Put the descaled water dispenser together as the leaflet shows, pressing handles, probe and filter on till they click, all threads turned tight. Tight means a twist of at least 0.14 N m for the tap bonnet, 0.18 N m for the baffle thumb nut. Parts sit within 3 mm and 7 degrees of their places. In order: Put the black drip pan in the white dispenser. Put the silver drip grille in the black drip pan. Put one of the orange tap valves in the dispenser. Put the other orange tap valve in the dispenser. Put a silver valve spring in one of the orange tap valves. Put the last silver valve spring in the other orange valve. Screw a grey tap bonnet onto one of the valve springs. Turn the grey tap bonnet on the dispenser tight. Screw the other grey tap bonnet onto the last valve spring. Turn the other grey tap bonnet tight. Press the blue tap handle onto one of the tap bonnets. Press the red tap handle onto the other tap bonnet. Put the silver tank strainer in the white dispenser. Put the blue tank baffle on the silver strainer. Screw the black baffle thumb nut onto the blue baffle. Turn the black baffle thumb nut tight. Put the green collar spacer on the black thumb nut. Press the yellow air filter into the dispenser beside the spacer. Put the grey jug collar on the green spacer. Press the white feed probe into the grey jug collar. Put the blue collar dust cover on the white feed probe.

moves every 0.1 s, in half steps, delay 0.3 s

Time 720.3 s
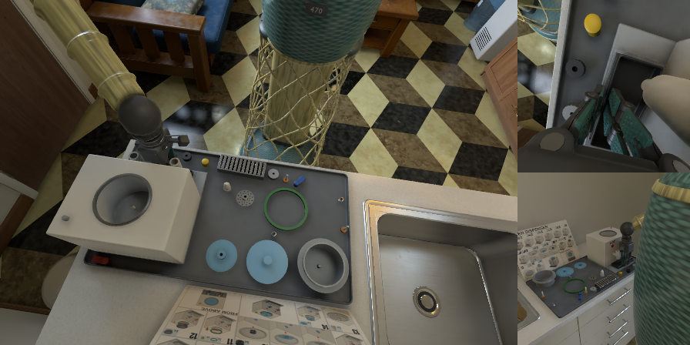C562 R442666340500600500486500401012e378550424

R502462510
R505466524
R509468540500500500540
R518468551500500500540
R533470549500500500540
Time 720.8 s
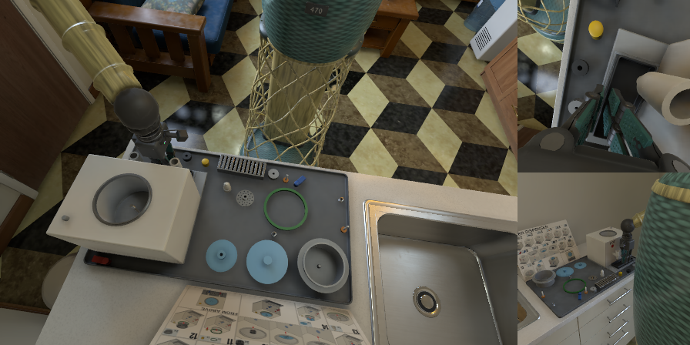C562 R442660342500600500486500401012e377547428

R551478534502502500540
R570488514e509494468
R590496499500502500500
R600504491500502500500
R602506485
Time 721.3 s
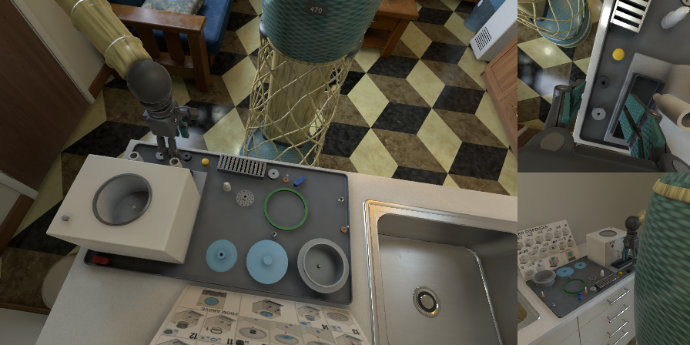C562 R451653352500600500485500401068e376545433

R601510481500502500500e545498401
R601512479e551504400
R597514477e555506404
R591514477500502498500
R575512482
